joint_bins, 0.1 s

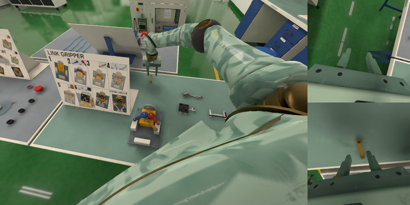R joints 96 30 -121 52 -91 78 -151, 603 -322 48, -1 0 -100, 55 83 0, 44. L joints 106 119 -89 126 -144 103 26, 279 596 231, 29 36 -89, 79 -61 1, 44. Torso joints 354. Base. Camera 120 -37 528, 47 -29 -83, -52 -85 0

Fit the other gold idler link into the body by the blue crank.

126 127 128 129 127 124 132 57 128 128 128 128 128 128 128 102 128 128 128 128
